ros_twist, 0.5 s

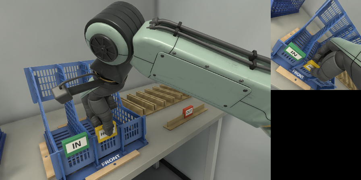R 476 223 108, 5 -18 -98, 100 7 4, 7, tips 19 42 148, 31 67 150, 9 68 149, -13 52 68. Camera 134 346 325, 80 -52 -31, -56 -83 -5

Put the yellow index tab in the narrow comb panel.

twist: {linear: {x: 0.000, y: -0.002, z: 0.003}, angular: {x: 0.00, y: 0.00, z: 0.00}}
gripper: {position: 0.010}
thumb: {thumb_x: -0.006, thumb_y: -0.042, thumb_z: 0.012}
index: {index_x: 0.004, index_y: 0.025, index_z: 0.008}
middle: {middle_x: 0.002, middle_y: 0.019, middle_z: 0.008}
ring: {ring_x: 0.000, ring_y: 0.000, ring_z: 0.000}
